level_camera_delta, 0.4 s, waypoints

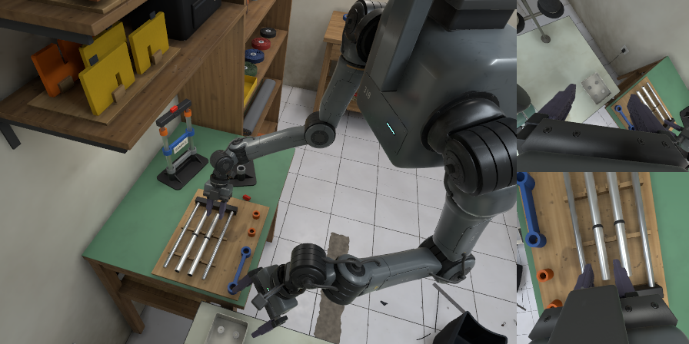R -109 1019 746, -11 91 -39, -96 0 28, 38. L 17 775 300, -53 84 -9, -45 -19 87, 94. Base. Camera 1088, 4 73 69, 100 -5 0

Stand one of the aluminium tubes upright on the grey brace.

R494541484 L500500500 B500500500
